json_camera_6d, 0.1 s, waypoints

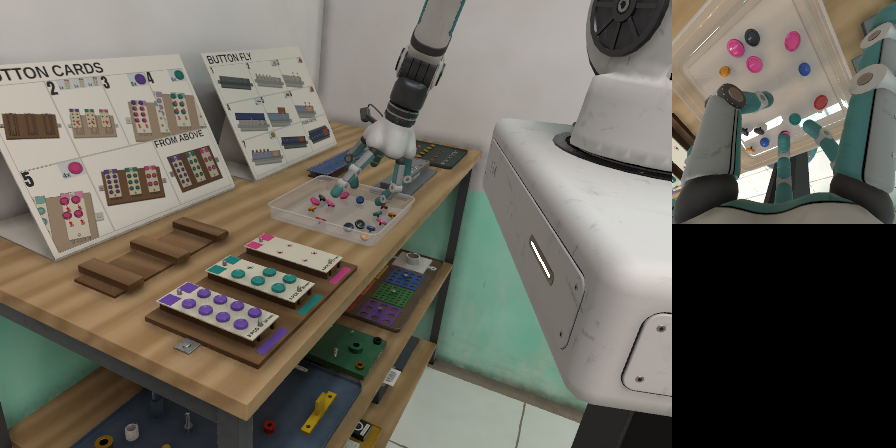R 70 -68 985, -31 82 48, 87 45 -20, 52, tips 0 -34 147, 111 -36 131, 20 27 146, -20 27 147, -112 -37 129. Base. Camera 393, 8 -91 -41
{"arm": {"position": [0.070, -0.068, 0.985], "rotation": [0.378, -0.353, 0.856, 0.872, 0.446, -0.202], "gripper": 0.052, "thumb": [0.000, -0.034, 0.147], "index": [0.111, -0.036, 0.131], "middle": [0.020, 0.027, 0.146], "ring": [-0.020, 0.027, 0.147], "little": [-0.112, -0.037, 0.129]}, "base": [0.000, 0.000, 0.000]}

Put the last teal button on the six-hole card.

{"arm": {"position": [0.073, -0.068, 0.991], "rotation": [0.638, -0.273, 0.720, 0.723, 0.533, -0.439], "gripper": 0.051, "thumb": [0.000, -0.033, 0.146], "index": [0.113, -0.037, 0.129], "middle": [0.020, 0.027, 0.146], "ring": [-0.020, 0.027, 0.147], "little": [-0.112, -0.037, 0.129]}, "base": [0.000, 0.000, 0.000]}
